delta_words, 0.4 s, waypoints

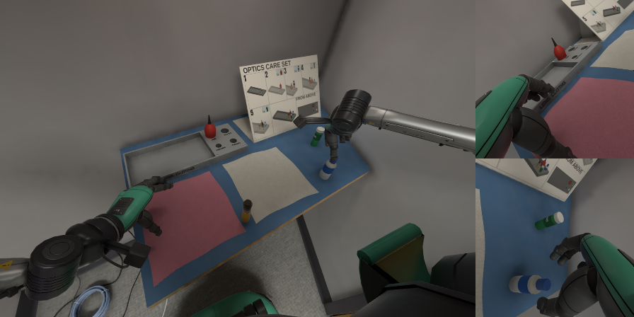R 317 369 412, 32 94 -9, 26 1 97, 60, tips 15 9 124, 24 85 126, 6 84 125, -10 41 66, -22 39 60. L -175 417 226, 21 91 35, -4 37 -93, 96, tips 15 12 123, 21 -106 124, 4 -106 125, -13 -107 122, -28 -104 102. Base. Head -23 40. Camera 494, 3 71 70, 100 -4 0

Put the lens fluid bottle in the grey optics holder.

R right 15 near 10 cw 2 tipright 1 open 1t500500500i500499500m500499500r500500500l500500499 L right 0t500500500 B500500500 E501500
